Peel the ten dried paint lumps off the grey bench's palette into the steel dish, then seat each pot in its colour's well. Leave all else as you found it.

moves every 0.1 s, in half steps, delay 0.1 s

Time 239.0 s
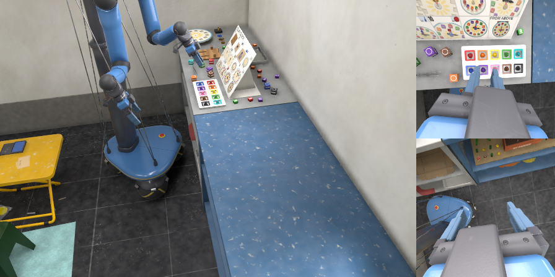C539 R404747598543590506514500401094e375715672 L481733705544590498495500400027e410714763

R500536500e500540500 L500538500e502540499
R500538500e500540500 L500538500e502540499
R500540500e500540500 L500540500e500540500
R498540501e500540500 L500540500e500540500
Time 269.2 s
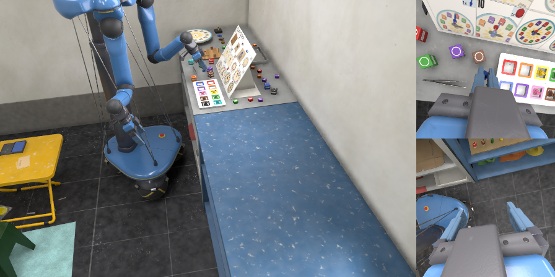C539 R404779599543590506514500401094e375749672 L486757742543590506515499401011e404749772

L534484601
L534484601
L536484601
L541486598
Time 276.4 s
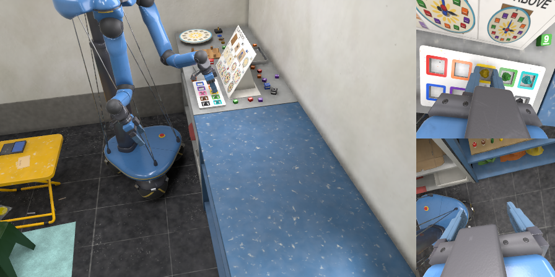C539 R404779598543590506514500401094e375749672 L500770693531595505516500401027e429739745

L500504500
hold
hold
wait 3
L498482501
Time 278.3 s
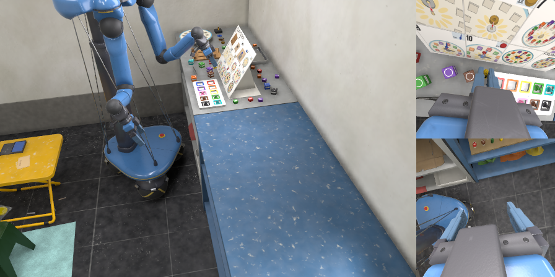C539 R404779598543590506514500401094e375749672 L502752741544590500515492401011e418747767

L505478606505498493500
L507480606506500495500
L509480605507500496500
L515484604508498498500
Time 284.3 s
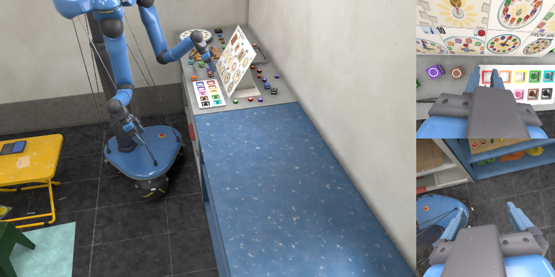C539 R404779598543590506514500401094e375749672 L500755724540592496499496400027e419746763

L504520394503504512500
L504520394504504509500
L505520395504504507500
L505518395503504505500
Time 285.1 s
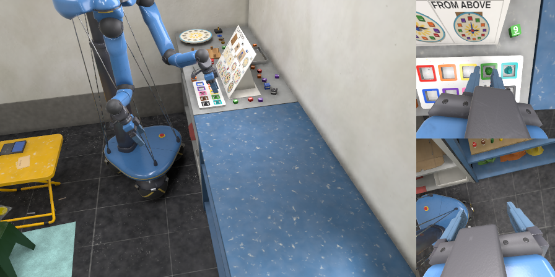C539 R404779598543590506514500401094e375749672 L501765681530595500495501400027e433735738

L502502495
hold
hold
L501514502
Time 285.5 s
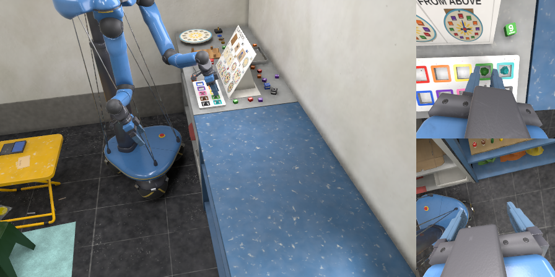C539 R404779598543590506514500401094e375749672 L502765679531595498495500400027e434734737

L501526502
L500522500
L500512500500500500473
L500506500
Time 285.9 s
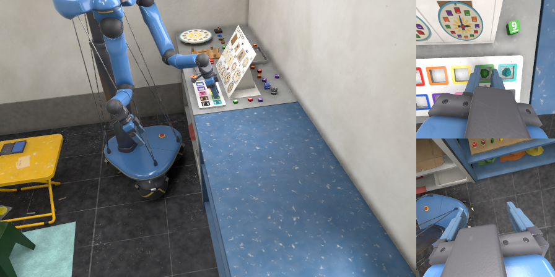C539 R404779598543590506514500401094e375749672 L502770679531595498495500400027e433735738

L500504500
hold
hold
hold
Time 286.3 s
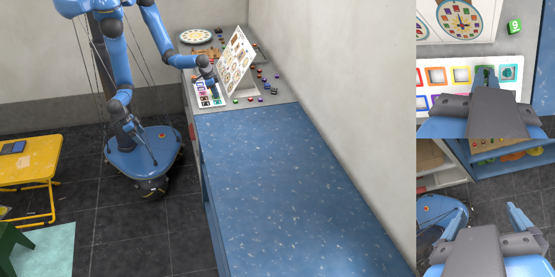C539 R404779598543590506514500401094e375749672 L502771679531595498495500400011e433735738

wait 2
L501482502
L501462506
L503450534
L506448566
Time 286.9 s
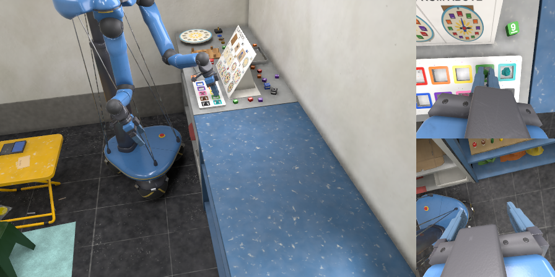C539 R404779598543590506514500401094e375749672 L502767680531595498495500400011e433735738

L507458588498500496500
L508470598494500492500
L508474603493500490500
L511474604494500487500
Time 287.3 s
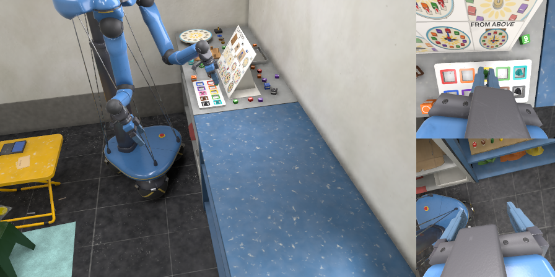C539 R404779598543590506514500401094e375749672 L503757698534594495494497400011e431739747

L511474604496498487500
L510474602498498487500
L511474604498500487500
L512474606500500487500
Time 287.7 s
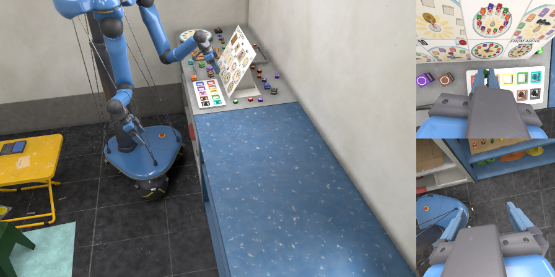C539 R404779598543590506514500401094e375749672 L505751721543590492494494400011e425744759

L511474604502498486500
L511474604503498488500
L511474604504500489500
L511474604505498488500
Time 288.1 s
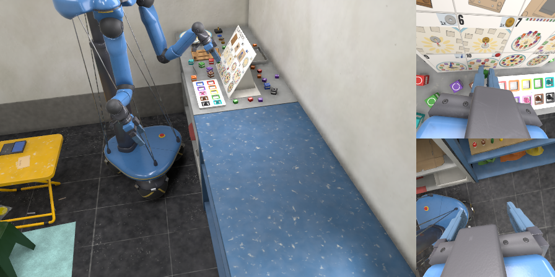C539 R404779598543590506514500401094e375749672 L508745744552585492494494400011e420747768

L512474606508498489500
L510474607510498493500
L510474607509498496500
L513476605510498497500
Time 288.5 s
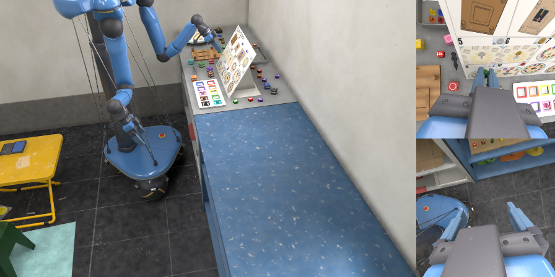C539 R404779598543590506514500401094e375749672 L510739768558582496494500400011e419747773

L523484602509498500500
L536492601508498503500
L553504590506498504500
L570514575504498505500
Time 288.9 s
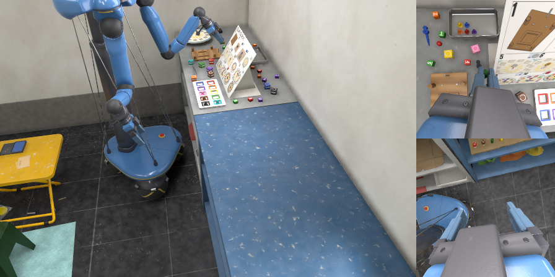C539 R404779598543590506514500401094e375749672 L515736791558581502495506400011e426745779

L582526554503498505500
L590536534501500506500
L594542519500500509500
L595546507498498510500
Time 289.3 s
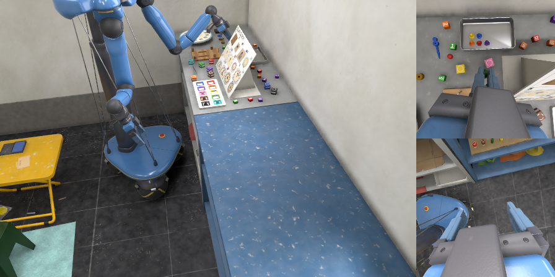C539 R404779598543590506514500401094e375749672 L532741804554584504495507400011e439740785

L594548501496500511500
L593548499495500513500
L588546497496500515500
L583544497496500515500
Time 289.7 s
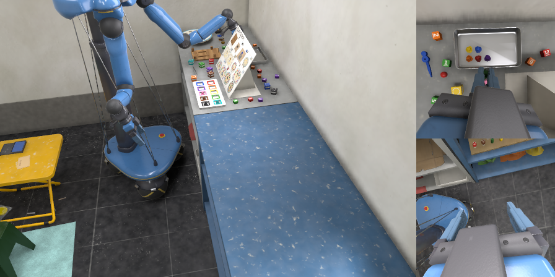C539 R404779598543590506514500401094e375749672 L553752806546589501495504400011e455730787

L570546497496500515500
L549548496498500514500
L538550495498500514500
L524546495
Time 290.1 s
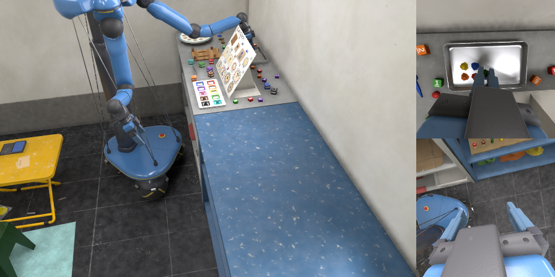C539 R404779598543590506514500401094e375749672 L568762807534594499495501400011e470715790

L508540494
L500526496
L498508496500500500500
L499500498
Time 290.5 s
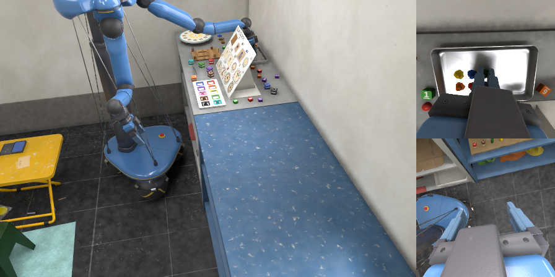C539 R404779598543590506514500401094e375749672 L571771807531595498495500400011e475709790

hold
L500500500500500500512
hold
hold
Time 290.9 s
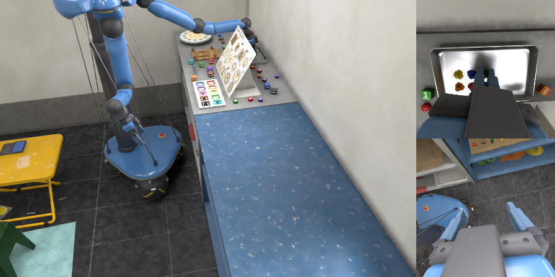C539 R404779598543590506514500401094e375749672 L571771806531595498495500400011e475708790

hold
L500498500
L497480499
L490458498500502500504
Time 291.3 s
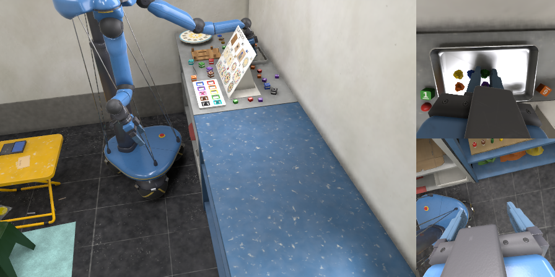C539 R404779598543590506514500401094e375749672 L571771806531595498495500400023e475709790

L463460498500504500500
L434472497499506498500
L412484494499508498500
L401488493499508498500
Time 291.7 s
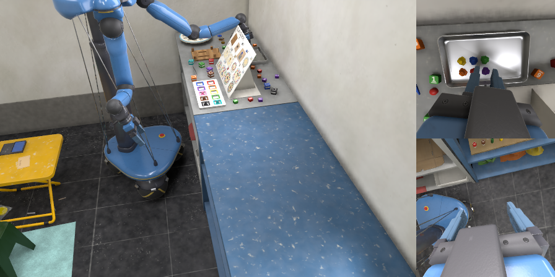C539 R404779598543590506514500401094e375749672 L561763806532595497491500400027e468718789

L395490494499508498500
L392492493499508498500
L393494490497508499500
L395492489497510499500
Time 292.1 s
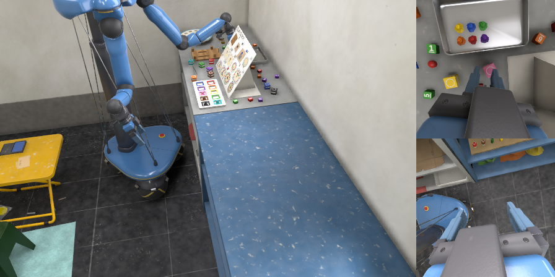C539 R404779598543590506514500401094e375749672 L537760804534594495485500401027e449734787

L394492483499510498500
L398494470500508500500
L405496455500508500500
L414498437497510499500
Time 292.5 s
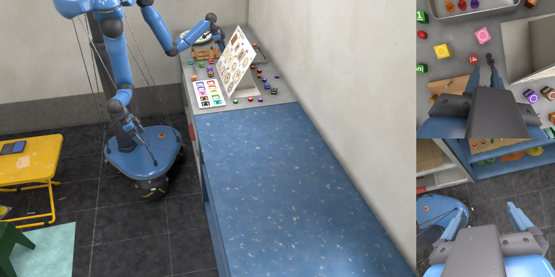C539 R404779598543590506514500401094e375749672 L515758799535593492479500402027e431743783

L427500422497510499500
L441502411499508498500
L456504401499508498500
L469506395497510499500
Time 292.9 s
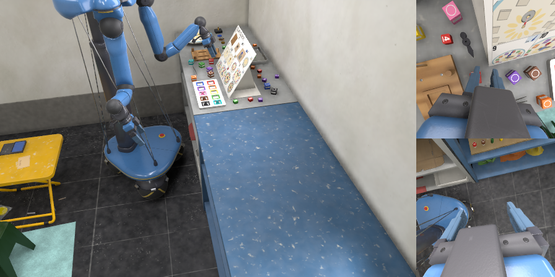C539 R404779598543590506514500401094e375749672 L500758781536593490472500404027e415748776

L477506393497510499500
L481506393499508498500
L481506393499508498500
L482506391496510497500
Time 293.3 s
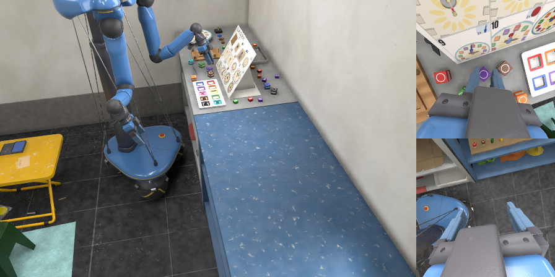C539 R404779598543590506514500401094e375749672 L494759757536592487466500406027e407748773

L482506391496510497500
L483506393499510498500
L482506391497510499500
L482506391496508497500
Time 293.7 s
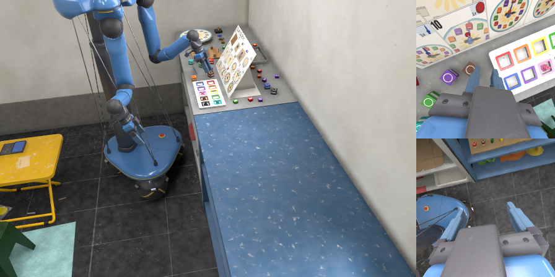C539 R404779598543590506514500401094e375749672 L490761734537592484459500409027e407748772

L483506393498508496500
L481506393499510498500
L480506392497510499500
L482506391496508497500
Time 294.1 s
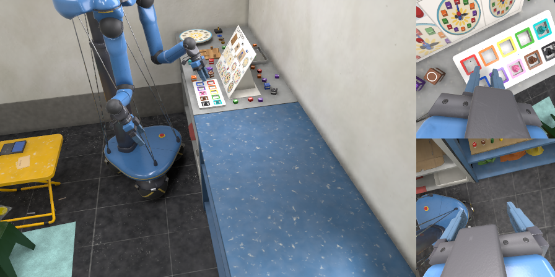C539 R404779598543590506514500401094e375749672 L486762710537591481454500411027e410748767

L484508403498508496500
L486514427499508498500
L492514453
L497506479498502501500
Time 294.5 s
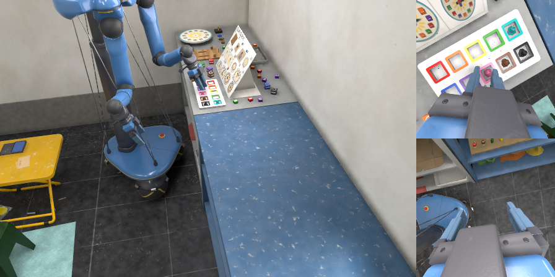C539 R404779598543590506514500401094e375749672 L483765691538590479449501414027e414746759

hold
hold
L500500500
L500506500
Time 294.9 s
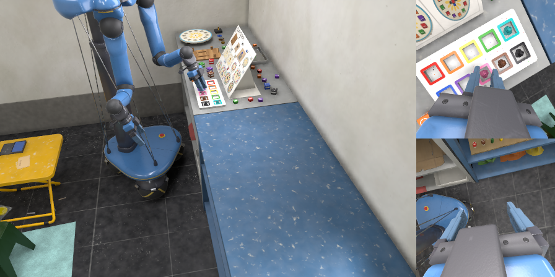C539 R404779598543590506514500401094e375749672 L483765689537590478449500414027e415746758

L502518499
L500522500
L500518500
L500510500500500500473
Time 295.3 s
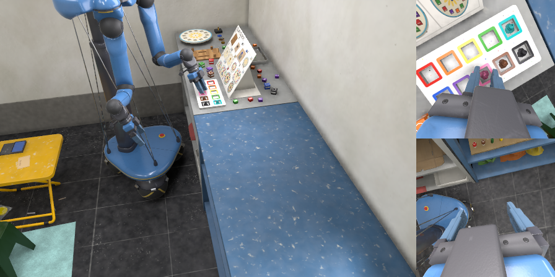C539 R404779598543590506514500401094e375749672 L483769689537590478449500414027e414747759

L500504500
L500502500
hold
hold
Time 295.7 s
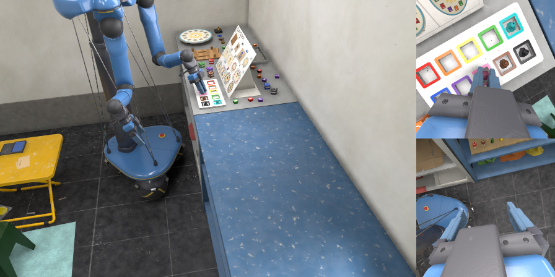C539 R404779598543590506514500401094e375749672 L483770689537590478449500414012e414747759

hold
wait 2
L500482500
L501464506
L502458532
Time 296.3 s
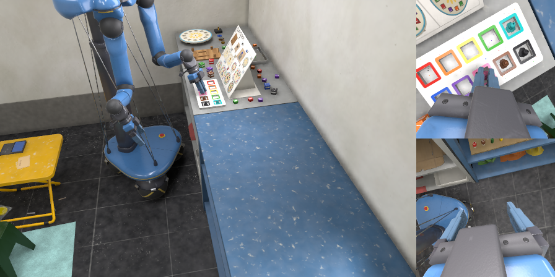C539 R404779598543590506514500401094e375749672 L483769689537590478449500414011e414747759

L507460564
L510472589
L511488599500500500500
L510494602
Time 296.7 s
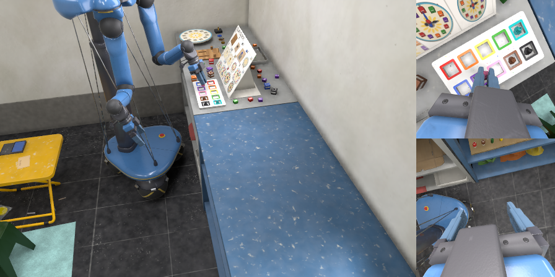C539 R404779598543590506514500401094e375749672 L484760702537590477448500414011e413747763

L511494604
L512494603
L512494601
L512494601
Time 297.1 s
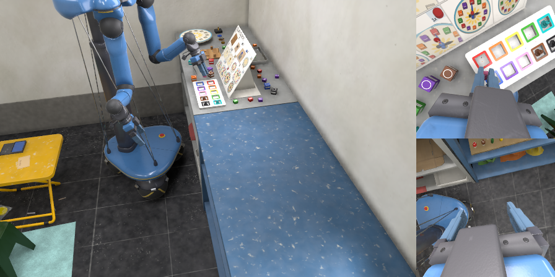C539 R404779598543590506514500401094e375749672 L487759725537590477448499414011e406749771

L511496604
L511494604
L512494603
L512494603
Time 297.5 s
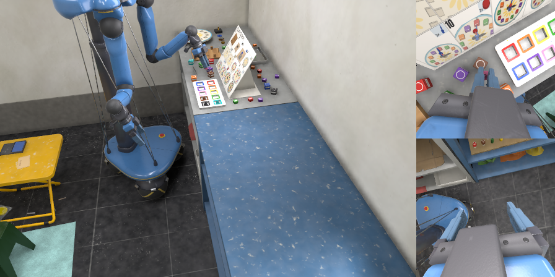C539 R404779598543590506514500401094e375749672 L489758748537590477448499414011e401749774

L514494602
L521494601
L530496599
L545496592
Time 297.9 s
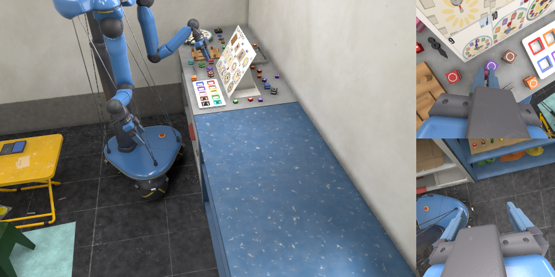C539 R404779598543590506514500401094e375749672 L492756770538590477448499414011e405749774

L557496586
L572496574
L582496562
L592496546
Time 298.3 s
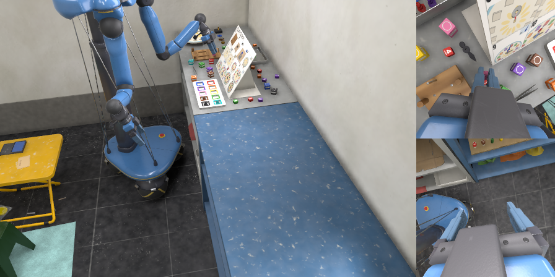C539 R404779598543590506514500401094e375749672 L504755789537590477448499414011e420747780

L597498535
L601498524
L604498516
L604500512
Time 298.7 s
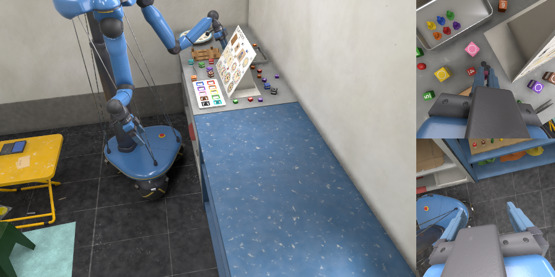C539 R404779598543590506514500401094e375749672 L525755798537590477448499414011e437740787

L604502512
L604504507
L605508500
L602514490
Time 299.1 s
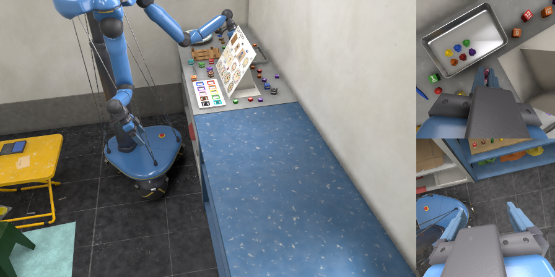C539 R404779598543590506514500401094e375749672 L548756802537590477448499414011e455729791

L597522484
L581540478
L558554478
L531552485
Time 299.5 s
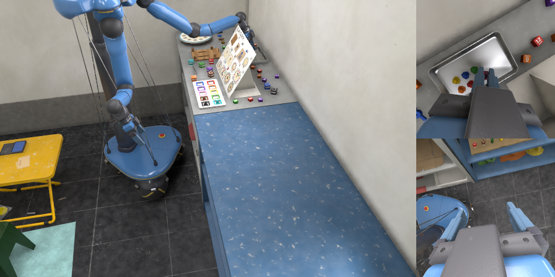C539 R404779598543590506514500401094e375749672 L568762799537590477448499414011e470715792

L510540493
L502522495
hold
L499500498
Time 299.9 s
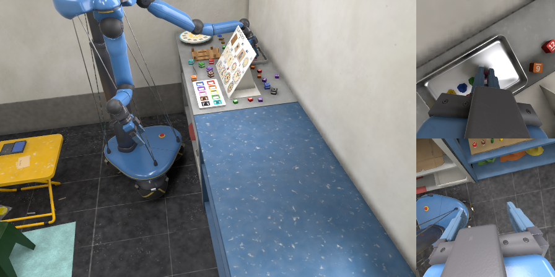C539 R404779598543590506514500401094e375749672 L572770798538590477449500414011e473711792

hold
L500500500500500500512
hold
hold
hold
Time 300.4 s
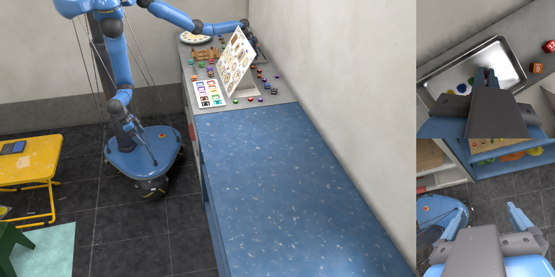C539 R404779598543590506514500401094e375749672 L572771797538590477449500414011e473711791

hold
hold
L500494500
L496476502
L488456503500498500504
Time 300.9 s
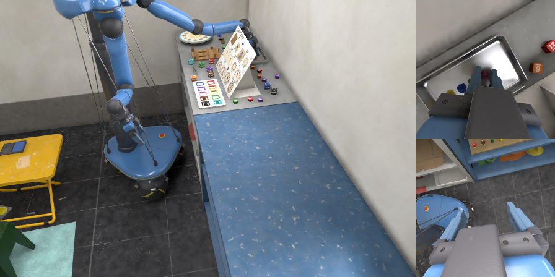C539 R404779598543590506514500401094e375749672 L572770797538590477449500414023e473711791

L461452512500494500500
L434456519500492500500
L414462524500490500500
L405466524500490500500
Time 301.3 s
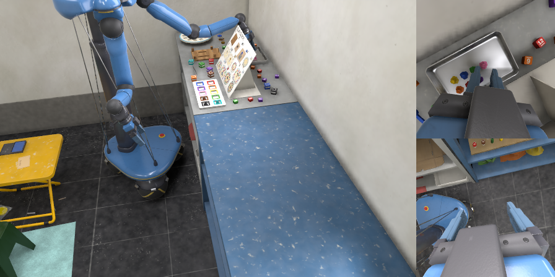C539 R404779598543590506514500401094e375749672 L564760800539590479452500412027e465720791

L401472521499490503500
L399474516499490503500
L397478512500488500500
L396484506500488500500
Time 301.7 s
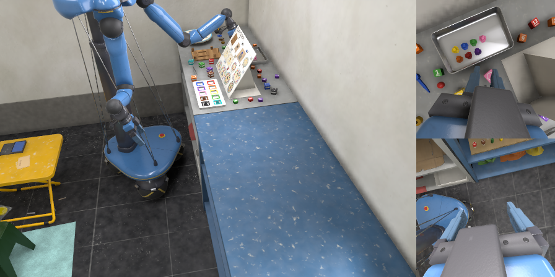C539 R404779598543590506514500401094e375749672 L543753804540590482459500409027e450733791

L395490495499490503500
L398496483499490503500
L406502463498490501500
L416506443498490501500
